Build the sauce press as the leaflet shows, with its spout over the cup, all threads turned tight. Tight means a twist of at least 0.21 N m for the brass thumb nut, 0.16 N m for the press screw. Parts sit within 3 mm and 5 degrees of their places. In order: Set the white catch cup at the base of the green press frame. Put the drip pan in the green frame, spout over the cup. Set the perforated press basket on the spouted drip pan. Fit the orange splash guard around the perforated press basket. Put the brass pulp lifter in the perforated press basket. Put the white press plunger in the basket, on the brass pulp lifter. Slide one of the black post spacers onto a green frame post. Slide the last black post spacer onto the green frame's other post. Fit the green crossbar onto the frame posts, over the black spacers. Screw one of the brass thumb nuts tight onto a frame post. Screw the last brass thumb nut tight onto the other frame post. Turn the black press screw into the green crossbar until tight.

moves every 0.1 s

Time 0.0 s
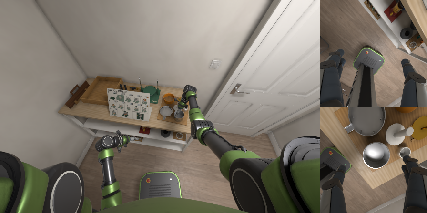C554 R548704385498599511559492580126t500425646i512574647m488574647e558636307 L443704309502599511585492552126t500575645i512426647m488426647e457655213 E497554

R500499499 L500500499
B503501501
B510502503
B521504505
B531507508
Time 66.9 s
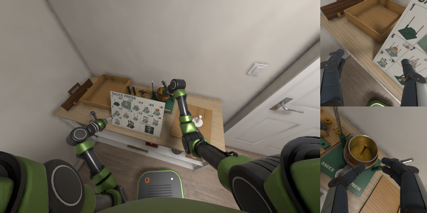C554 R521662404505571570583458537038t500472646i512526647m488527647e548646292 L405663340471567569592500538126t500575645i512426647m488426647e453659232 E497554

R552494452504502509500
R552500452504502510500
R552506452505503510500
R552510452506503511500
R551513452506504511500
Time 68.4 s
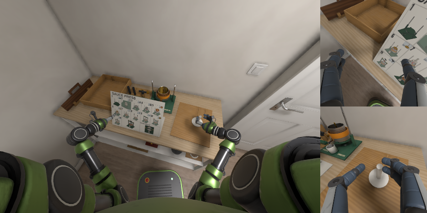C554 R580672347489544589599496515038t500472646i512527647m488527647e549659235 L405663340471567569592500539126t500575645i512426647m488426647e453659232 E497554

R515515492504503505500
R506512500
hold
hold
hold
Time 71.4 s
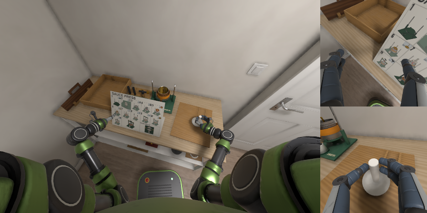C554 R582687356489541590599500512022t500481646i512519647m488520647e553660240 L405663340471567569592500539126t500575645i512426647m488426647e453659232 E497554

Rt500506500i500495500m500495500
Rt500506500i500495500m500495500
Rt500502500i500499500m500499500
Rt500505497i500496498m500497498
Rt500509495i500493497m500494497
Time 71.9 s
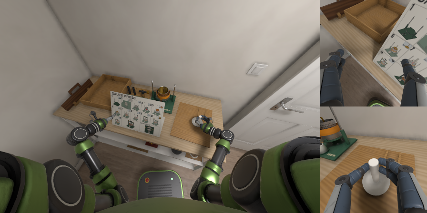C554 R582687356489541590599500512017t500484646i512517647m488518646e553660240 L405663340471567569592500539126t500575645i512426647m488426647e453659232 E497554

Rt500512495i500491497m500491497
R500497499t500511496
R498488500t500510496
R495477502
R483468511
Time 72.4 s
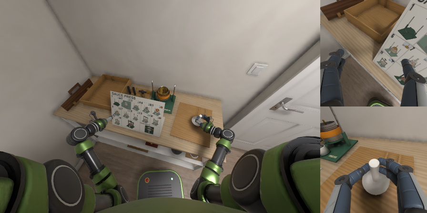C554 R581683357489541590599500512015t500485645i512517647m488518646e553660240 L405663340471567569592500539126t500575645i512426647m488426647e453659232 E497554

R470463520501499500500
R458463529
R451464533
R448466536500499500500
R447467537
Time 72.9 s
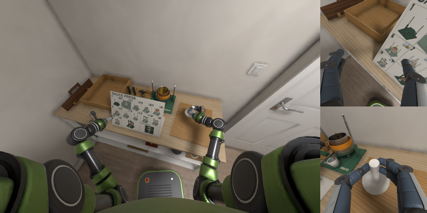C554 R564669370489542590599500513015t500485645i512517647m488518646e556660242 L405663340471567568592500539126t500575645i512426647m488426647e453659232 E497554

R447466538
R447466538501499500500
R446466537501498501500
R445467536
R444469535
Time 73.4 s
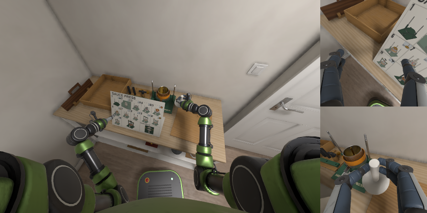C554 R542656386487541590599500514015t500485645i512517647m488518646e558659254 L405663340471567568592500539126t500575645i512426647m488426647e453659232 E497554

R443470534
R443472536500499500500
R445474540
R450478546500500500500
R455482551500501500500
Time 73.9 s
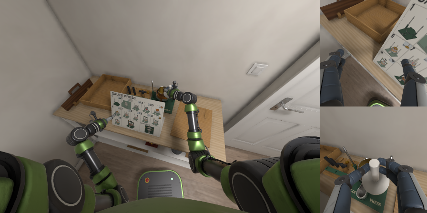C554 R520646403487542590599500514015t500485645i512517647m488518646e555655273 L405663340471567568592500539126t500575645i512426647m488426647e453659232 E497554

R463488553500502500500
R471494551t500508497i500491497m500491497
R481503539
R489509525501501500500
R496510512
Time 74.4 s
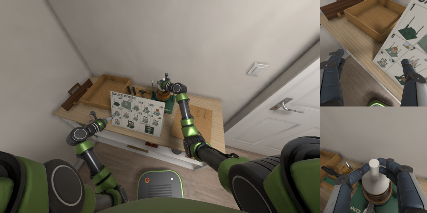C554 R510646419489542590599500512015t500485645i512517647m488518646e549648289 L405663340471567568592500539126t500575645i512426647m488426647e453659231 E497554

hold
hold
hold
hold
R500500500498500500500
R500501500496500499500
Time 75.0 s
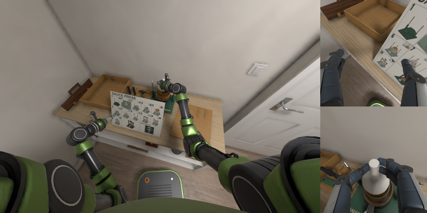C554 R509647420489542590599500512015t500485645i512516647m488517646e549647290 L405663340471567569592500539126t500575645i512426647m488426647e453659232 E497554

R500501501495500498500
R500503500495500498500
R500507500
R500514499
R501527499
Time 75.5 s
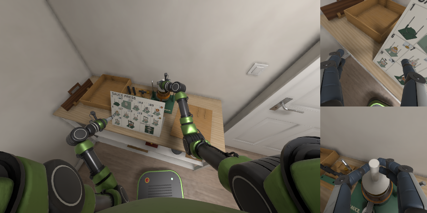C554 R509650421490547588599499512015t500485645i512516647m488517646e548646292 L405663340471567569592500539126t500575645i512426647m488426647e453659232 E497554

R501538499
R501546499
R501545499
R501537499
R501527498
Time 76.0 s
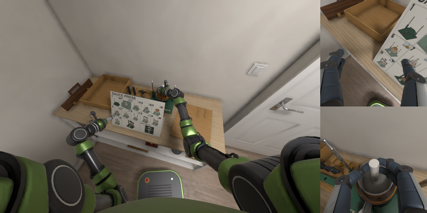C554 R509667421490547588599499512015t500485645i512516647m488517646e549648290 L405663340471567568592500539126t500575645i512426647m488426647e453659232 E497554

R501516498
hold
hold
hold
Rt500506498i500493497m500493497
Rt500502499i500498499m500498499
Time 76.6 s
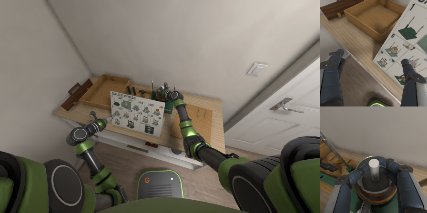C554 R509671421490547588599499512015t500485645i512516646m488517646e549648289 L405663340471567569592500539126t500575645i512426647m488426647e453659232 E497554

Rt500499500i500501500m500501500
Rt500498500i500503500m500503500
Rt500497500i500504500m500504500
Rt500496500i500504500m500505500
Rt500493500i500506500m500505500
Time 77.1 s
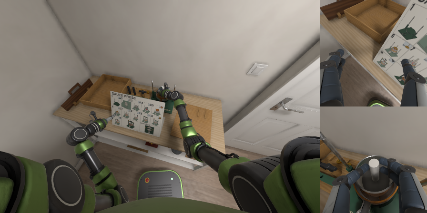C554 R509671421490547588599499512024t500480645i512521647m488522646e549648289 L405663340471567569592500539126t500575645i512426647m488426647e453659232 E497554

R500499499t500494500
Rt500495500i500503500
hold
R500499498
R501497490
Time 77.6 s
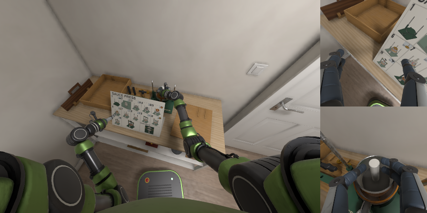C554 R509671421490547588599499512033t500474645i512524647m488525646e549648289 L405663340471567569592500539126t500575645i512426647m488426647e453659232 E497554

R503496482
R503495477
R503495477
R502496483
hold
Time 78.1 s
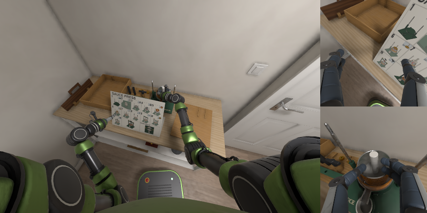C554 R510670413490547588599499512033t500474645i512524647m488525646e550652283 L405663340471567569592500539126t500575645i512426647m488426647e453659232 E497554

hold
hold
hold
hold
R501497499 L501497499
R501491499e500492502 L501492499e499493501
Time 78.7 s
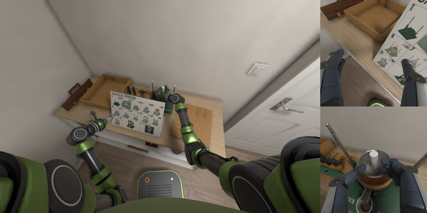C554 R510669413490547588599499512033t500474645i512524647m488525646e550652282 L405663340471567568592500539126t500575645i512426647m488426647e453659232 E497554

R501483499e500483502 L501483499e499484501
R500473499e500475502 L500474499e499476501
R500467499e499472502 L500467499e498473502
R500467499e499471502 L500467498e498472502
R500469499e500471502 L501469499e499472502
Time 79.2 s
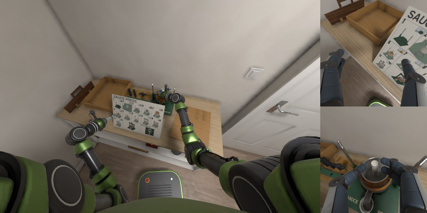C554 R510668413490547588599499512033t500474645i512524647m488525646e550653282 L405662340471567569592500538126t500575645i512426647m488426647e453661232 E497554

R501471499e500471501 L501471499e499472501
R501471499e500471501 L501471499e499472501
R501472499e500472501 L500472499e500472501
R500474499e500472501 L500473499e500472500
R500479499e500472500 L500478499e501472498
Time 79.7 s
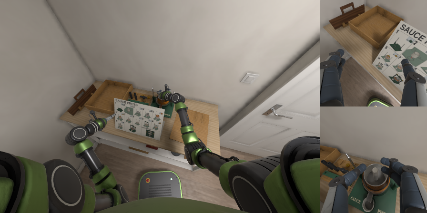C554 R510668413490547588599499512033t500474645i512524647m488525646e550653282 L405662340471567569592500539126t500575645i512426647m488426647e453661232 E497554

R500486498
hold
hold
hold
R500495489499501500500 L491495490499497498500t500497500i500504500m500504500
R500491478 L481492480498493496500t500488500i500512500m500512500
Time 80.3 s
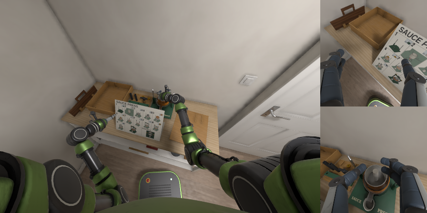C554 R510669412490547588599499512033t500474645i512524647m488525646e550652281 L404663339471567568592500539126t500575646i512427647m488427647e453659232 E497554

R499487463499501500500 L468488469497488493500t500488500i500512500m500512500
R499483454499501500500 L459485461496485491500t500489500i500511500m500511500
R499482450 L454484456496483490500t500489500i500511500m500511500
R499483452499502500500 L452483455496482490500t500489500i500511500m500511500
R499486460 L452484455495481490500t500489500i500511500m500511500
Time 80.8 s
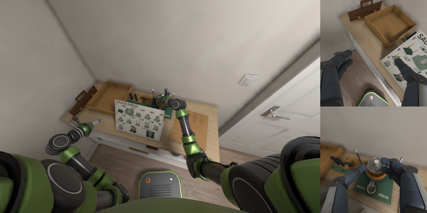C554 R510664396492549587599499510033t500474645i512524647m488525646e552657267 L388658325467574559582491556094t500556646i512446647m488446647e452660236 E497554

R500489469 L452484455495481490500t500489500i500511500m500511500
R501493481 L453485456495482490500t500489500i500511500m500511500
L456485458496483491500t500489500i500511500m500511500
L463488465496486492500t500489500i500512500m500512500
L472490472497489494500t500489500i500512500m500512500
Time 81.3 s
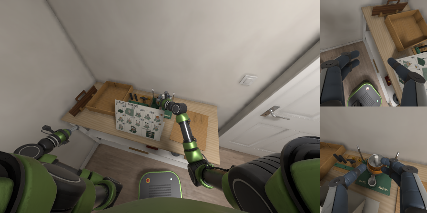C554 R510661388492549587600499509033t500474645i512524647m488525646e553658261 L369652308466582546564485575062t500540646i512461647m488461647e442660242 E497554

L483494483t500488500i500512500m500512500
Lt500497499i500503499m500503499
L498498496t500489497i500509498m500509498
Lt500497499i500502499m500502499
Lt500489498i500508499m500508499
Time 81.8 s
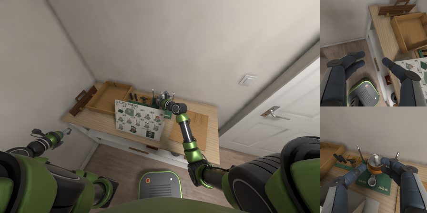C554 R510661388492549587600499509033t500474645i512524647m488525646e553658261 L365651303466584543560484579036t500527644i512474646m488474646e438659243 E497554

Lt500500501i500500501m500500501
L501499499t500495500i500504500m500504500
Lt500504502i500498501m500498501
L502499500t500503501
hold
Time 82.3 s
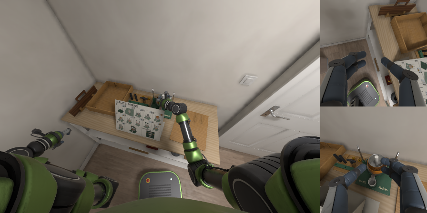C554 R510661388492549587600499509033t500474645i512524647m488525646e553658261 L365651303466584542560485579034t500526645i512475646m488475646e438659243 E497554

hold
hold
hold
B500501496
B500501489
B500502480
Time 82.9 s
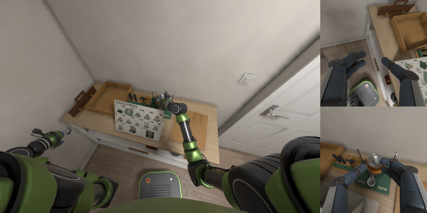C554 R510661388492549587600499509033t500474645i512524647m488525646e553658261 L365651304466584543560484579036t500527646i512474647m488474647e438659243 E497554

B500504473
B499505465
B499505458
B500506451
B500508445
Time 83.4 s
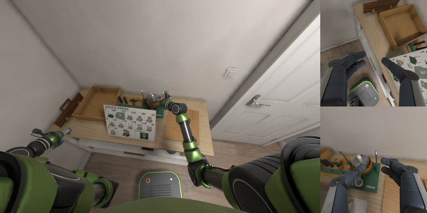C554 R510661388492549587600499509033t500474645i512524647m488525646e553658261 L365651304466584543560484579036t500527646i512474647m488474647e438659243 E497554

B500508439
B500508433
B500509429
B499510425
B499510422
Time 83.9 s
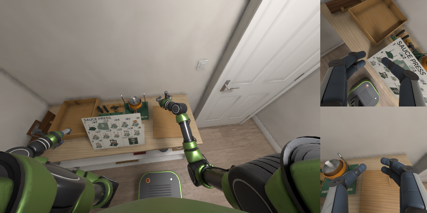C554 R510661388492549587600499509033t500474645i512524647m488525646e553658261 L365651303466584542560485579036t500527646i512474647m488474647e438659242 E497554

B500511420
B500511418
B500511417
B500510418
B500510419
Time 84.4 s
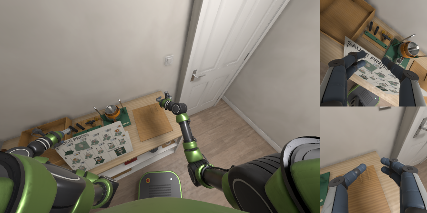C554 R510661388492549587600499509033t500474645i512524647m488525646e553658261 L365651304466584542560485579036t500527646i512474647m488474647e439659243 E497554

B499510420
B499510422
B500510425
B500510429
B500509434
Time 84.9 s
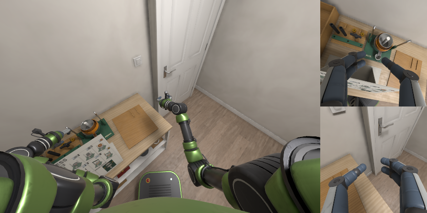C554 R510661388492549587600499509033t500474645i512524647m488525646e553658261 L365651304465584542559485579036t500527646i512474647m488474647e438659243 E497554

B500508440
B500507446
B499506452
R501499498 B499505458
B500504466
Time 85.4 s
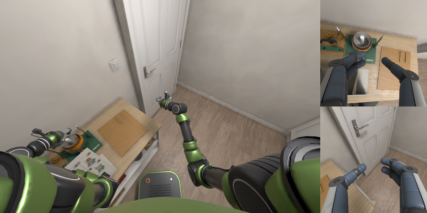C554 R510661388492549587600499509033t500474645i512524647m488525646e553658261 L365651303466584542560485579036t500527646i512474647m488474647e438659242 E497554

B500503474
L501499499 B500503481
B500502489
hold
hold
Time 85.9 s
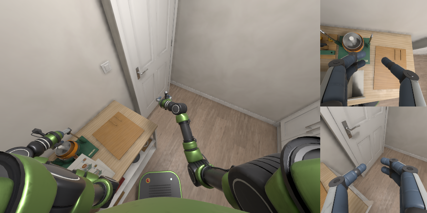C554 R510661388492549587600499509033t500474645i512524647m488525646e553658261 L365651303466584542560485579036t500527646i512474647m488474647e439659242 E497554

hold
hold
hold
hold
E505500
E525499
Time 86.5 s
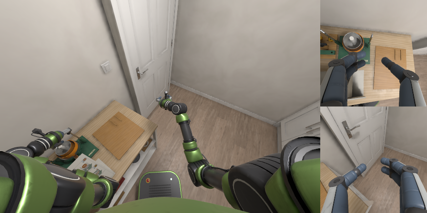C554 R510661388493549587600499509033t500474645i512524647m488525646e553658261 L366651304466584543560485579036t500527646i512474647m488474647e438659243 E498554

E556498
E590497
E617497
E632496
E631496
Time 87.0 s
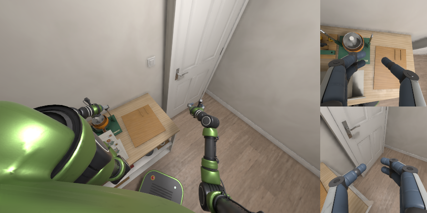C553 R580661367533549581593499463033t500474645i512524647m488525646e562659234 L414651358489584554589485543036t500527646i512474647m488474647e451660270 E524553

E615496
E585497
E550499
hold
hold
